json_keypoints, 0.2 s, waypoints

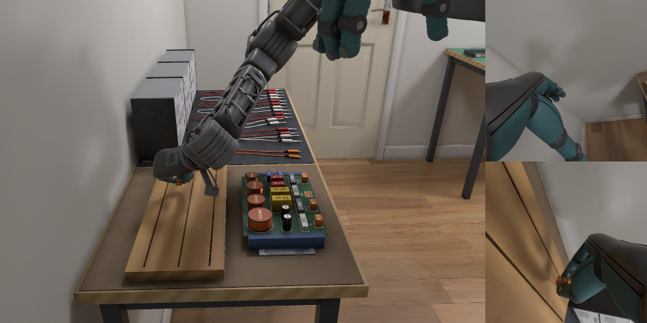R 495 -296 57, -33 -62 -71, 88 -48 1, 2, tips 15 34 124, 16 58 125, 6 44 66, -10 42 57. L 449 243 459, 0 0 -100, -100 0 0, 96, tips 15 12 123, 21 -106 124, 4 -106 125, -13 -107 122. Base. Camera 702 497 514, -38 -81 -45, -90 43 -1
{"right": {"points": [534.3, -222.2, 142.6, 484.9, -291.1, 56.9, 504.2, -301.7, 57.1], "thumb": [15.3, 33.9, 124.0], "index": [15.8, 57.6, 125.2], "middle": [6.4, 44.2, 65.6], "ring": [-9.8, 41.8, 57.1]}, "left": {"points": [448.8, 242.8, 579.3, 390.8, 242.8, 459.3, 506.8, 242.8, 459.3], "thumb": [15.1, 12.0, 123.1], "index": [21.1, -105.7, 124.2], "middle": [4.0, -106.2, 125.3], "ring": [-12.5, -106.9, 121.5]}, "base": [0.0, 0.0, 0.000]}

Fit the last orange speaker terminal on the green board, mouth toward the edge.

{"right": {"points": [524.5, -228.8, 158.8, 480.0, -289.6, 64.9, 497.6, -299.2, 64.9], "thumb": [17.0, 47.1, 119.9], "index": [17.8, 43.8, 120.2], "middle": [6.4, 44.2, 63.6], "ring": [-9.8, 42.4, 55.8]}, "left": {"points": [448.7, 242.5, 579.3, 390.7, 242.5, 459.3, 506.7, 242.5, 459.3]}, "base": [0.1, 0.1, 0.000]}
